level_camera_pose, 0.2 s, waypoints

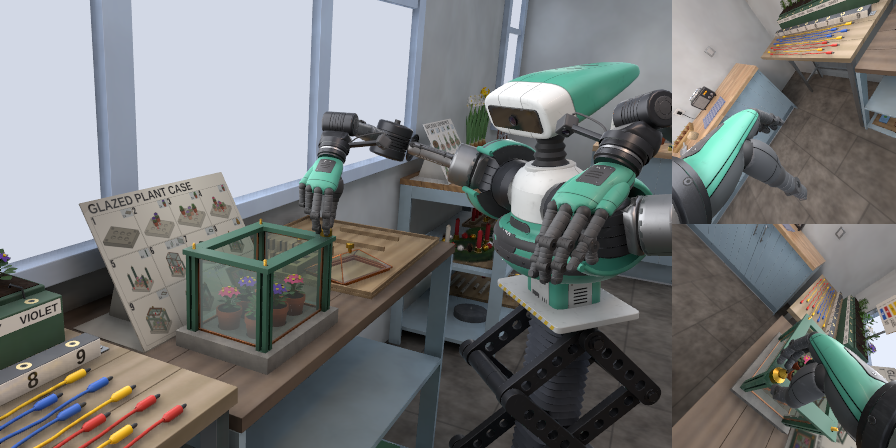R -4 333 1206, -1 100 1, -30 1 -95, 32, tips 15 23 125, 24 70 126, 6 70 125, -10 40 66, -21 39 59. L 315 248 765, 0 100 -1, 81 0 58, 96, tips 15 12 123, 21 -106 124, 4 -106 125, -13 -107 122, -28 -104 102. Base. Camera 550, 1 26 96, 100 -5 0
R499583551499600501470501405032t500500500i500500500m500500500r500500500l500500500 L579562441500600499581500558096t500500500i500500500m500500500r500500500l500500500 B500500500

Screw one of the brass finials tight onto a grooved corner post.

R499584551500600501522501403032i500501500
